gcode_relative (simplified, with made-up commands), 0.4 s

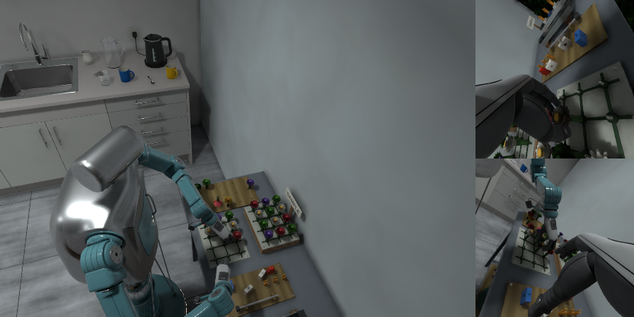R 412 -186 193, 5 25 -97, 19 95 26, 96, tips 15 -12 123, 21 106 124, 4 106 125. L 444 69 72, 22 23 -95, -75 66 -1, 39, tips 15 -17 125, 21 -72 126, 4 -71 125. Base. Camera 343 -749 1424, 11 70 -70, 99 -9 6

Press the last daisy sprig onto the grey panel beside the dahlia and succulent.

T2 G91 G1 X0.0 Y-0.5 Z-3.8 A0.0 B0.0 C0.0 S23.7
T2 M100 (thumb) 0.4 -3.1 0.0
T2 M100 (index) -0.4 1.9 -0.3
